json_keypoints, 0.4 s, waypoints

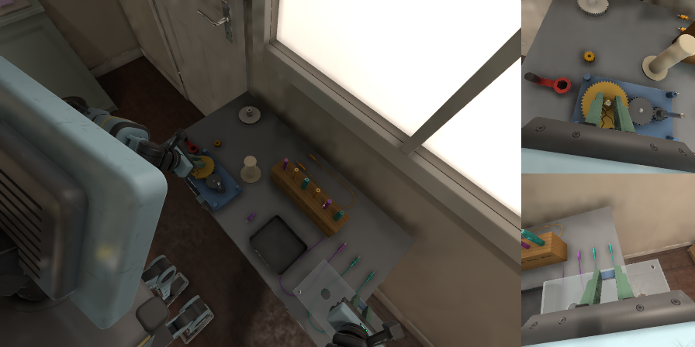R 497 -456 916, 66 -6 -75, -9 -100 0, 23. L 497 173 852, 58 -6 -81, -11 -99 0, 19. Base. Camera 345 -248 1574, 33 29 -90, 69 -73 2
{"right": {"points": [417.8, -448.8, 1005.6, 499.2, -434.8, 915.9, 495.1, -477.7, 915.9]}, "left": {"points": [427.3, 180.4, 949.0, 494.9, 153.3, 851.7, 499.2, 192.2, 851.7]}, "base": [0.0, 0.0, 0.000]}

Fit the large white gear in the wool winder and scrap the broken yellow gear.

{"right": {"points": [417.6, -448.9, 1006.1, 497.8, -446.1, 916.4, 495.9, -466.3, 916.3]}, "left": {"points": [428.3, 175.4, 1000.8, 495.9, 156.5, 902.9, 498.6, 176.4, 903.0]}}
